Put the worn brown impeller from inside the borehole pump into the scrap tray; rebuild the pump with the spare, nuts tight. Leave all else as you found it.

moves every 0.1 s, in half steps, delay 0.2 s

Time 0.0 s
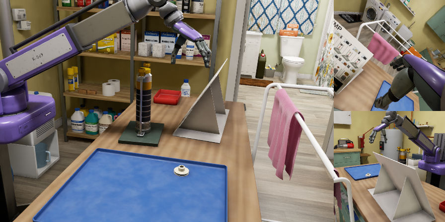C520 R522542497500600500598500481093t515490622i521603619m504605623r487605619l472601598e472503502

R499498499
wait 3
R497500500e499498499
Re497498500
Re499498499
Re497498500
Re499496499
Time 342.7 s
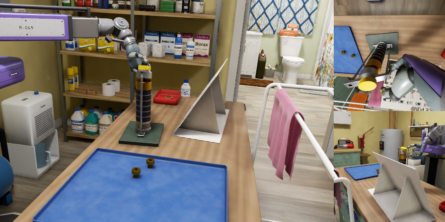C520 R482558538566515426503597523026t515517622i515579623m506536587r492532578l482532571e430522558

Rt500505500i500495500
Rt500508500i500495500
Rt500502500i500496500
Rt500503500i499496500
Rt500504499i500495500
Rt502524492i503477495m500499497r500499497l501500498
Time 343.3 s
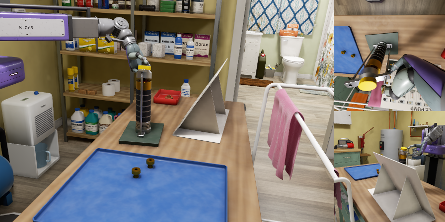C520 R482558538566515426503597523018t515522622i515573623m506536587r492532578l482532571e430522558

Rt505539482i507461485m500498496r500499496l502499496
R499498499t500499500i500502500m500501500r500500501l501500501
Rt500497501m500501502l500501502
Rt501497501i500504500l500501502
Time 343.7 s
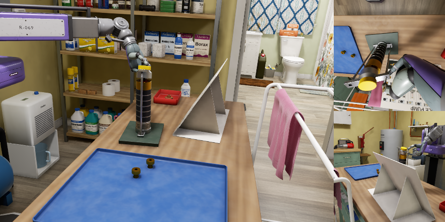C520 R482558538566515426503597523008t514527621i515567622m506535584r492531575l482531568e430522558

Rl500501501
Ri499501500
Rt501511497i501493499m500500499r500500499
Rt503532487i504470491m500498496r500499496l501499497
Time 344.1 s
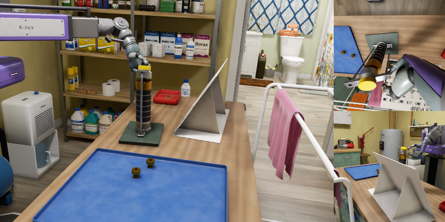C520 R482558538566515426503597523014t515524622i515571623m506536587r492531579l482532570e430522558

Rt499500500i500503500m500500501r500500499l501500500
Rt503523492i504479495m500499499r500499498l501500499
Rt507541477i508459481m500499496r500499496l501500497
Rt506540479i507460483m500498496
R499500499t505533485i504468489m500498496r500499496l502499496
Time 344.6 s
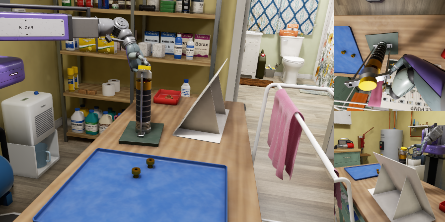C520 R482558538566515426503597523009t514528621i516568622m506536586r492531577l482532569e430522558

Rt506534484i505466487m500499496r500499496l501500496
Rt507540478i506461482m500499496r500499496l501500496
Rt508544474i507457478m500499496r500499496l501499496
Rt509546471i508454476m500499496r500499496l501500496
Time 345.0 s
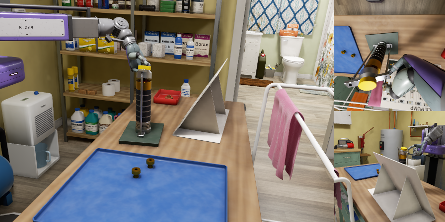C520 R482558538566515426503597522007t514528621i517567623m506534579r492529571l483531563e430522558

Rt510549467i509452472m500499496r500499496l501500496
Rt511553460i511447464m500499496r500499496
R501500496t512553459i512445463m501499496r500500496l500500498
R501502496i512445462m500500496
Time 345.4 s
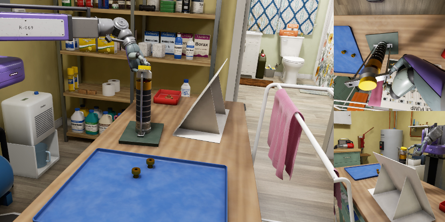C520 R482558538566515426503597522005t514530621i516568622m507532574r492528567l484531558e430522558

Rt512551461
hold
Rt512550461m500500499r499501498
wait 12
R500500497
R500496497
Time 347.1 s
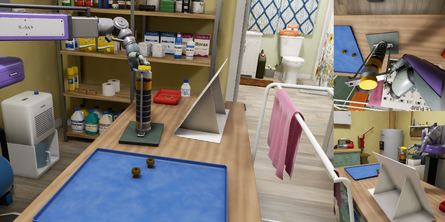C520 R482558538566515426503598522004t514531620i516569622m507532570r492529564l483531556e430522558

R501494499
R501494499t513547464i514441462
R500496500t512545466i514439461
hold
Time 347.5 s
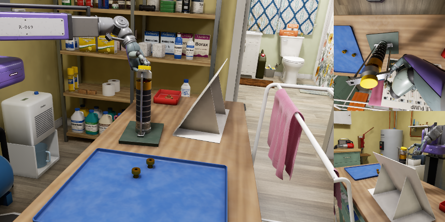C520 R482556537566515426502598522002t514536619i516574622m507532570r492529564l483531556e430521557

Rt512543468i515437460
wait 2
R499504499t506525487i505462488r500500499
R500508500t499500500i500499500r500500499
R499510501i500501500r499500500
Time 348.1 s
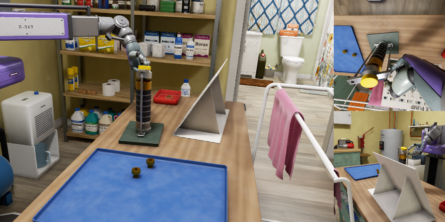C520 R482556537566515426502598522002t515536619i515574622m507532570r492529564l483531556e430521558

R497508500t500503498i499504500r499500500
Rt500504498i499504500r500500499
Ri500503500r500500499
Ri500503500
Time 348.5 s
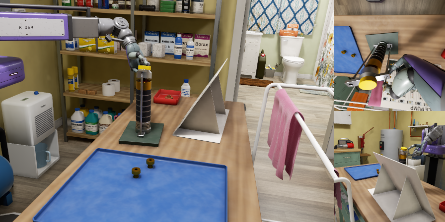C520 R482558538566515426503597522011t514528621i516575622m507532570r492529565l483531556e430522558

Rt501507497i500501500
Rt501508497i500499500
Rt501509496i500498500
Rt501510496i500497500
Rt502511496i500497500
Rt502512495i500497500
Rt502510496i500499500m500500504r500500503l500500503
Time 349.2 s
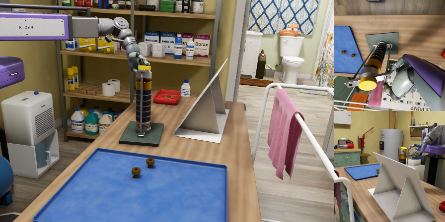C520 R482558538566515426503597523011t514528620i515575622m507532570r492529565l483531556e430522558

R497500500500498506500t501496502i499499501m499504517r499503513l499501514
R497500500500498511500t502504501i501494500m500504515r499502511l500501513
R497498497502498516500t503514498i502483498m500502506r500501504l500501506
R497496494502496521500t501496502i500501500m500501503r500501503l500501502
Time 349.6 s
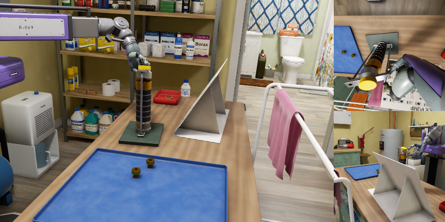C520 R482558538566517427500597523012t514526620i515573623m506533580r491530572l482531564e430521558

R497496494502496521500t501494501m500501502l500501502
R496496496502496518500t501493501i499505500l500501504
R497496497503498511500i499503500l500501502
Rt500499500i500501500l500500502
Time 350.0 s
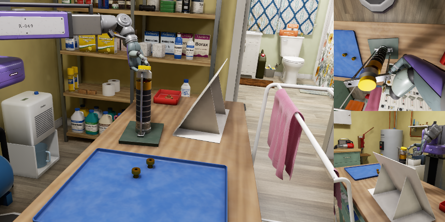C520 R482558538565526429487596523016t515523622i515572623m507536586r491531578l482532569e434518557

Rt500501500l500500501
Ri500499500
hold
Rt500502500
Rt500506500i500497500
Rt499509500i500493500
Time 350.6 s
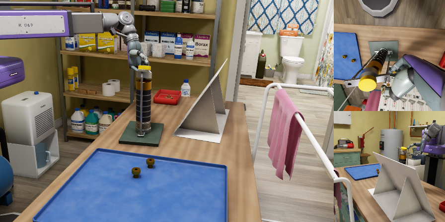C520 R481558538564529429483596524018t515522622i515573623m507536586r491532579l482532570e435517556

Rt500505500i501490500
R499498499499500501500t500506498i500495499r500500499
Rt503527489i504474493m500499497r500499496l501500498
Rt507546473i509454478m500498496l502499496
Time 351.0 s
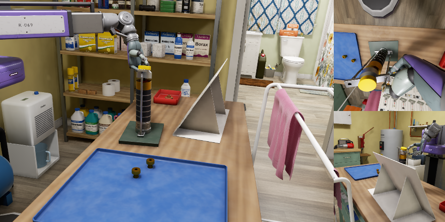C520 R481558538564529429483596524012t515525623i515569623m507536586r491532579l482532570e435517557

Rt510554459i513444462m500498496r500499496
Rt509553460m500498496r500499496l502499496
Rt510554459i514442460m500498496r500499496l501499496
Rt509551461i514440459m500499496r500499496l501499496
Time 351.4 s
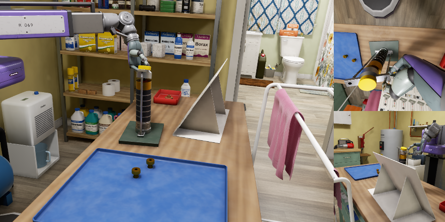C520 R482557538564528429483596523006t515531620i515570622m507534582r491531575l483531566e435517557

Rt510550462m500499496r500499496l501499496
Rm500499496r500499496l501500496
R497504500m500499496r500499496
Rm500499496r500499496
Rm500499496r500500496l500501498
hold
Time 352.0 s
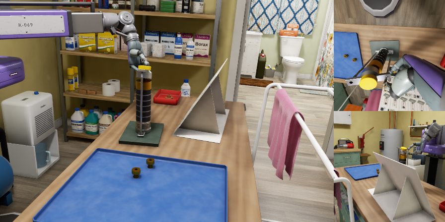C520 R482557538564528429483596523005t515532620i515571622m507532574r492529568l484530559e435517557

R497502500m500500497r500500496
R497500500
R497498500
R497498500
R497498500t510548463i515437458r500500498
R496498502t509547464
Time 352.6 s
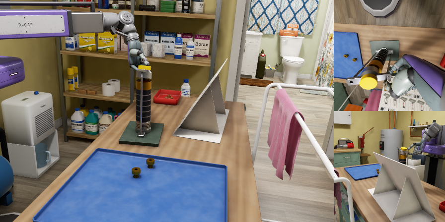C520 R482557537564528429483596523004t515534620i515572622m507532571r492529565l483531557e435517557

Rt509546465m500501499
Ri515435457
hold
Rt509545466
hold
R499498499500500500500
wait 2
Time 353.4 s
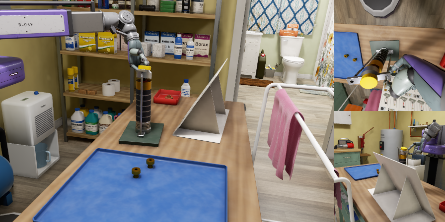C520 R482556537564528429483596523003t515535620i515574622m507533570r492529565l483531557e435516557

Rt508544467i515434456
hold
R497502500t505530484i509452481
R496508502t501505498i502486499r500500499
R494510503t501500500i500501500r500500501
Rt501502499i500504500r499500500
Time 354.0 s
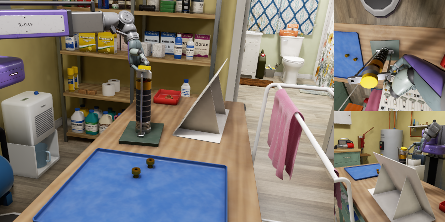C520 R482557538564527429483596522005t515532621i515572622m507533570r492529565l483531557e435517557

Rr500500499
Rt500505498i499504500r500500499
Rt501504498i500504500
Rt501504497i500502500
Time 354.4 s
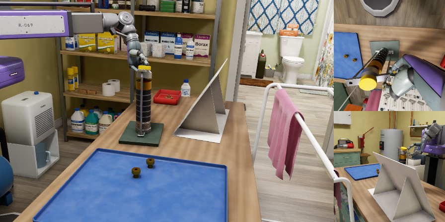C520 R481558538564528429483596522011t515528621i514576622m507533570r492529565l483531557e435517557

R499502499501502496500t501505497i501500500
R500502500501502490500t501506497i500498500
R501502499501504482500i500497500
R503504500499506475500t501507497
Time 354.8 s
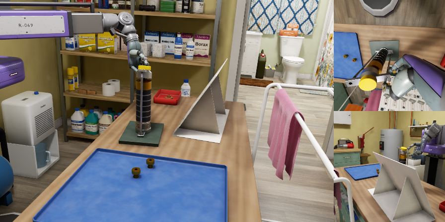C520 R481558538565526428486596523013t515528620i515578622m507533570r492529565l483531557e434518557

R503504500499506472500t501508497i500497500
R504504501499506472500t501509497i500497500
R504504498499506472500t501510497i500497500
R506504500499506472500t501511496i500497500
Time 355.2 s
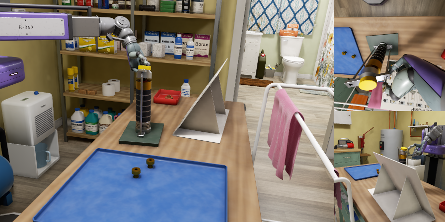C520 R482558538565514425505597522010t515528619i515574622m507533570r492529565l483531557e430523558

R503504500500506477500t501512496
R503506500500504483500
Rt501513496
R501502499501500496500
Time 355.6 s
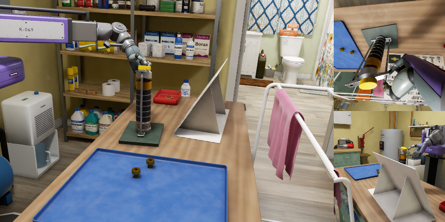C520 R483558538563503422522595521009t515528619i515572622m507533570r492529565l483531557e427527559

R501502499
Rt502515495
Ri500498500
Rt502513497i500501500m500500504r500500503l500500503
Rt502515497i502486498m499503515r499502511l499501512
Rt505533486i506463488m499502511r499502507l500501509
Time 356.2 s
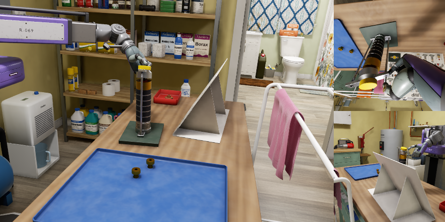C520 R483558538563502422523595521009t515528619i515572622m507533570r492528566l483531557e427528559

Rt509549468i511446471m500501503r500501500l501500503
Rt511552461i511446466m500499496r500499496l501500496
Rt510534473i511448463r500499496
Rt509531476m500499496r500499496l501500496
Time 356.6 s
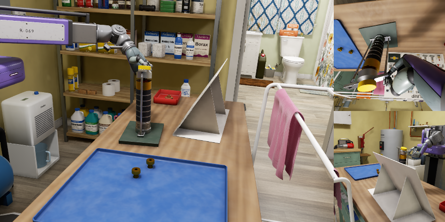C520 R484559538563502422523595521000t514548613i517563622m506535580r492530573l483531564e427528559

Ri511447461m500499496r500499496l501500496
Rt510531475i511446461m501499496r500499496
Rr500500496l500500498
Rt510529478i511446464l500500499
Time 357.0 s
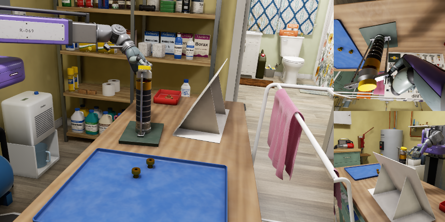C520 R484559538563503422523595522000t513551613i517565622m506536576r492528567l483531558e427528559

Rt511523483i510447466m500498498r500500497
R498492496t510521485i509450469r500500497
Rt510519488i508453474
R498490496t509516490i507456477
R498488496t509514492i507458479
Rt509513493i507459480
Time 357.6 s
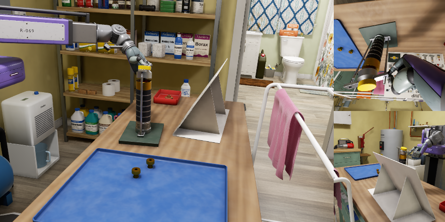C520 R484559538563502422523595522000t512553612i517565622m506536574r492528564l483531557e427528559

R498488496t508511495i506460482
Rt507513493
Ri506461483
R498488496t506511494i505463484
Rt506508496i504466486
Rt504505498i502477493m500499499
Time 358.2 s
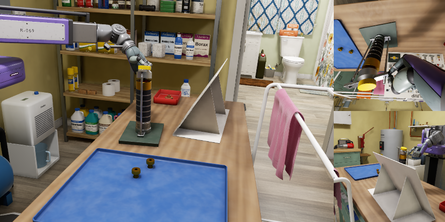C520 R484558538563503422523595522000t512553612i518566623m506536575r492528564l483531557e427528559

R498492496t501501500i500493499r500500499
R498496496t499500500i499500500m500500499r500500501
R498498496t500499500i500499500m500500499r499500500
R500500497i500499499r500500499
Rt500500499i500499500r500500499
R499500499t500496501i500502500m500499500r501500500
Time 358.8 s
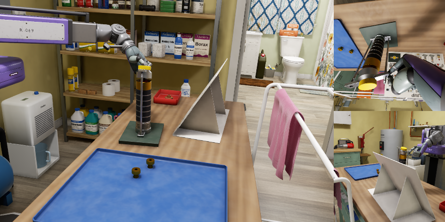C520 R483558538563502422523595521000t512551613i517569623m506536575r492528565l483531557e427528559

Rt501484505i499507500m500499504r500500503l500500505
Rt502472508i498511500m500500505
Rt502477507i498508500m500501509r499502508l499501509
Rt504480505i499503499r499501506l500500505
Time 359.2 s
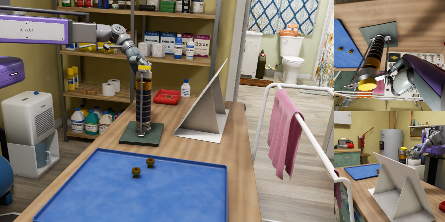C520 R484558538563502423523595521000t512542616i517573623m506535577r493528567l483531559e427528559

Rt506484504i500498500m500501505r499501505
Rt504492502i500497500m500500503r500501503l500501502
Rt501500500r500501503l500502504
Rt499504500i499497500r500501503
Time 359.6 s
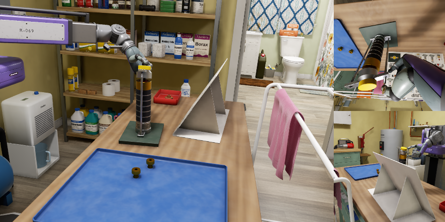C520 R483558538563502422523595521024t516518622i516578623m506536585r492530574l482531565e427528559

Rm500500501l500500504
R499498499502500504500t499502500r500501501l500500503
R497496497502498510500l500500501
R494496497503494517500l500500501
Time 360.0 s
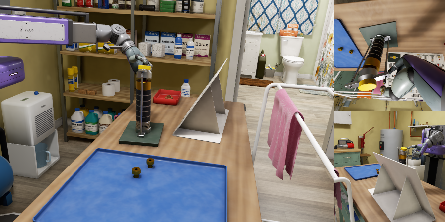C520 R483559538563502423523595522020t515520622i515575623m506536586r492531578l482532569e427528559

R494494497505492521500
R494494497506492523500
R497496497505494518500
R497496497503496511500
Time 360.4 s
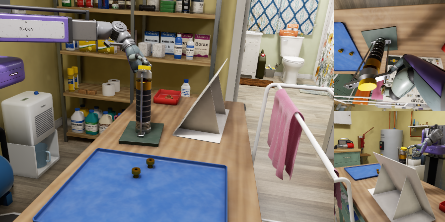C520 R483558538565512425510596525019t515521622i515574623m506536587r492531578l482532570e429523557

hold
hold
Rt500501500i500498500
R500498497t500504500i501491500
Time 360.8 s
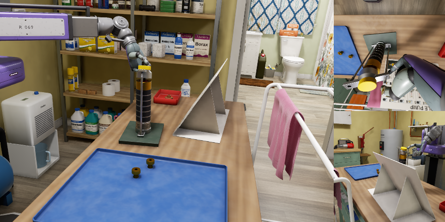C520 R482558538566518427503596526019t515521622i515574623m506536587r492531578l482532570e430521556

R500498497499502499500t500508500i501490499
R500498497t500505500
Rt500505500i500498500
Rt502523492i503475494m500499498r500499498l501500499
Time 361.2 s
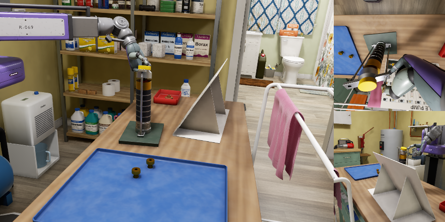C520 R483558538566517427503597526013t515525622i515569623m506536587r492531578l482532570e430522556

Rt506544476i509453478m500498496r500499496l501499496
Rt509553460i514441460m500498496l502499496
Rt509548469i512447469m500498496r500499496l502499496
Rt508543474i510451474m500498496r500499496l502500496
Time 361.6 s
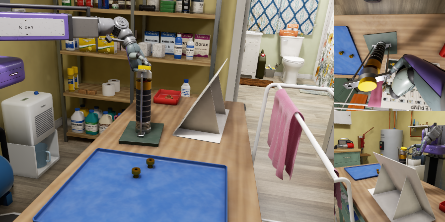C520 R483558538566517426504597525007t514528622i515567623m506535584r492531575l482531567e430522557

Rt508539477i510451475m500498496r500499496l501499496
Rt507536480i509453479m500499496r500499496l501499496
Rt506532484i507459484m500499496r500499496l500499496
Rt506529487i506463487m500499496r500499496
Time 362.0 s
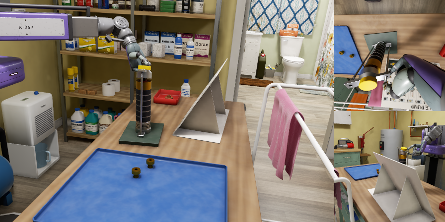C520 R483558538566517426504597525006t514529621i515568623m506533579r492529571l484530562e430522557

Rt505526489i505467489m500499496r500499496l500500498
Rt505522491i504473492m501499496r500499496l501501498
Rt503517494i502480495m501500496r500500496
Rt503516494i501481495l500501499
Rt504523492i503474493m500501498
Rt505531486i506465487m500501498r499501497
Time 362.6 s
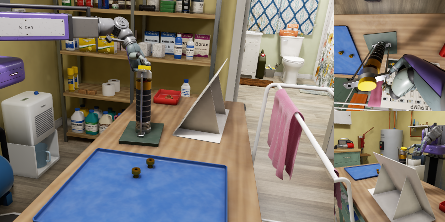C520 R483558538566517427504597526008t515527621i516567623m507532572r492528566l484531557e430522557

Rt507540479i509455479
Rt506539480i507458481
Rt507538481i508459482
Rt507536483i508460483
Rt507534484i507463485
Rt506530487i506467488
Rt506527489i505470490
Rt506526490i505472491
Rt505525490
hold
Rt506529487i506467488
Rt507534484i507462484
